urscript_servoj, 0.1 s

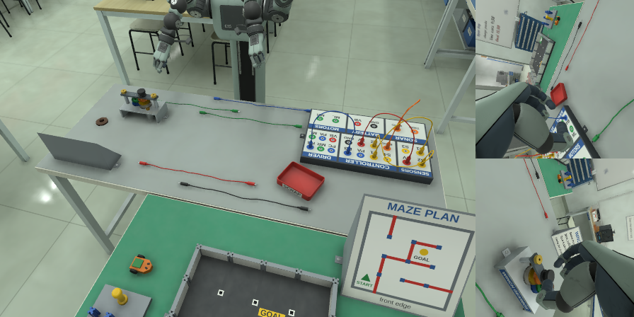R joints 143 16 38 97 55 -5 -26, 575 -210 199, 1 -34 -94, 100 3 0, 14, tips 15 21 90, 14 58 91, 6 36 62, -8 34 55. L joints 147 17 41 90 64 -12 -33, 572 225 260, -1 35 -94, -100 -3 0, 15, tips 14 -20 90, 14 -58 92, 5 -36 62, -9 -34 56. Torso joints 645. Base. Camera 1665 464 925, -65 -22 -73, -26 96 -5
servoj([2.5043, 0.2712, 0.6569, 1.6997, 0.9618, -0.0885, -0.4617]) # right
rq_move(210) # right
set_thumb([0.015, 0.021, 0.090]) # right
set_index([0.014, 0.058, 0.091]) # right
set_middle([0.006, 0.036, 0.062]) # right
set_ring([-0.008, 0.034, 0.055]) # right
servoj([2.5666, 0.2963, 0.7200, 1.5778, 1.1092, -0.2052, -0.5726]) # left
rq_move(209) # left
set_thumb([0.014, -0.020, 0.090]) # left
set_index([0.014, -0.058, 0.092]) # left
set_middle([0.005, -0.036, 0.062]) # left
set_ring([-0.009, -0.034, 0.056]) # left
set_torso([0.645])
set_base([0.000, 0.000, 0.0000])

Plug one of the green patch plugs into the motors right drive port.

servoj([2.5031, 0.2684, 0.6575, 1.6975, 0.9625, -0.0895, -0.4613]) # right
rq_move(209) # right
set_thumb([0.015, 0.020, 0.090]) # right
set_middle([0.006, 0.036, 0.063]) # right
servoj([2.5655, 0.2979, 0.7190, 1.5764, 1.1081, -0.2059, -0.5746]) # left
rq_move(208) # left
set_index([0.014, -0.059, 0.092]) # left
set_base([-0.008, -0.040, -0.0001])
